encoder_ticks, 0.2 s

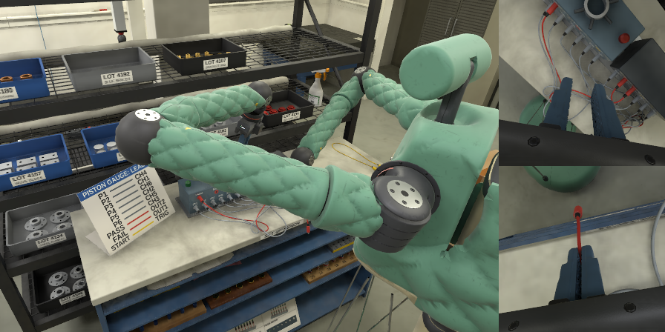R joints 88 47 -118 135 -101 66 111, 451 -134 40, -19 8 -98, 40 92 0, 3. L joints 106 31 -101 121 -94 84 -80, 655 4 310, 25 5 -97, 18 -98 0, 23. Torso joints 788. Camera -21 901 957, 49 -68 -55, -80 -60 3
3051,2586,705,3581,897,2797,3314,3,3257,2398,904,3424,974,3001,1141,23,788

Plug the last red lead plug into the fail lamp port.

3074,2603,722,3562,1029,2823,3139,0,3257,2398,904,3424,974,3001,1141,23,788
